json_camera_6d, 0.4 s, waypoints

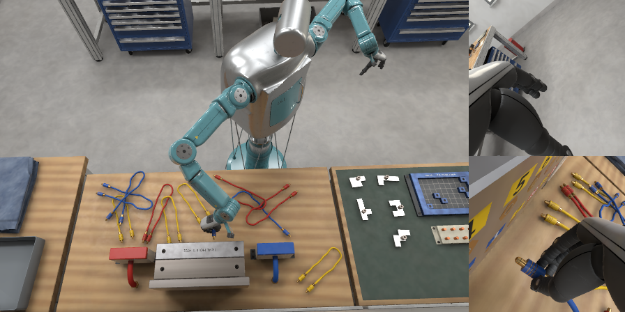R -90 326 1268, 17 53 83, -98 5 17, 10, tips 14 34 124, 21 59 126, 5 58 125. L 701 -441 1476, 1 46 89, -92 36 -17, 96, tips 15 12 123, 21 -106 124, 4 -106 125. Base. Camera 1354, -2 -46 -89
{"right": {"position": [-0.090, 0.326, 1.268], "rotation": [-0.045, 0.846, -0.531, -0.985, 0.051, 0.165], "gripper": 0.010, "thumb": [0.014, 0.034, 0.124], "index": [0.021, 0.059, 0.126], "middle": [0.005, 0.058, 0.125]}, "left": {"position": [0.701, -0.441, 1.476], "rotation": [0.395, 0.814, -0.427, -0.919, 0.357, -0.170], "gripper": 0.096, "thumb": [0.015, 0.012, 0.123], "index": [0.021, -0.106, 0.124], "middle": [0.004, -0.106, 0.125]}, "base": [0.000, 0.000, 0.000]}

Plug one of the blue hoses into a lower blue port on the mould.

{"right": {"position": [-0.089, 0.355, 1.252], "rotation": [-0.028, 0.847, -0.531, -0.985, 0.066, 0.157], "gripper": 0.000, "thumb": [0.020, 0.073, 0.103], "index": [0.020, 0.032, 0.112], "middle": [0.005, 0.046, 0.119]}, "left": {"position": [0.701, -0.441, 1.476], "rotation": [0.395, 0.814, -0.427, -0.919, 0.357, -0.170], "gripper": 0.096, "thumb": [0.015, 0.012, 0.123], "index": [0.021, -0.106, 0.124], "middle": [0.004, -0.106, 0.125]}, "base": [0.000, 0.000, 0.000]}
